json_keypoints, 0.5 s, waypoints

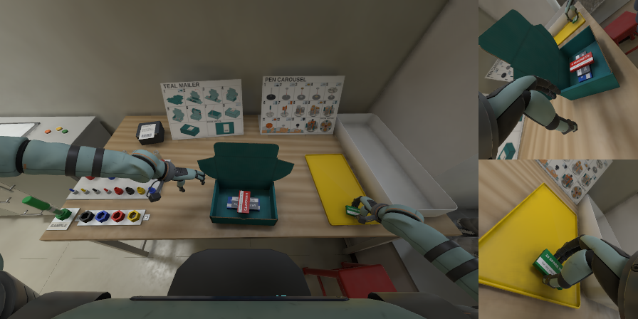R 331 -473 27, 0 0 -100, 96 -26 0, 33, tips 13 13 105, 18 58 105, 4 58 105. L 381 172 140, 3 0 -100, -46 89 -1, 60, tips 13 -3 105, 18 -75 105, 3 -76 106. Base. Head 0 49. Camera 90 -1 665, 62 0 -78, 0 -100 0
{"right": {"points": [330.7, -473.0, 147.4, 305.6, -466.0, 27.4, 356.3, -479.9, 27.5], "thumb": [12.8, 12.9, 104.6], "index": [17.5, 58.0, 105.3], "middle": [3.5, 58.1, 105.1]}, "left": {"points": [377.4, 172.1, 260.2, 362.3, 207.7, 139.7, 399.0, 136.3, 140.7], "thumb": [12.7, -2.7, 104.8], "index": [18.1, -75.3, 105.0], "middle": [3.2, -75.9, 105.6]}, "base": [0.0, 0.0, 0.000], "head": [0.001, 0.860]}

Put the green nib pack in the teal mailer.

{"right": {"points": [344.7, -395.9, 211.6, 326.6, -390.7, 91.5, 363.4, -401.1, 91.6], "thumb": [13.9, 30.2, 101.5], "index": [17.6, 47.3, 102.7], "middle": [3.2, 53.5, 103.3]}, "left": {"points": [377.6, 172.4, 260.4, 362.5, 208.2, 140.0, 398.5, 136.7, 140.9], "thumb": [12.9, -2.7, 104.7], "index": [17.3, -75.0, 105.1]}, "base": [-0.3, 0.1, 0.000]}
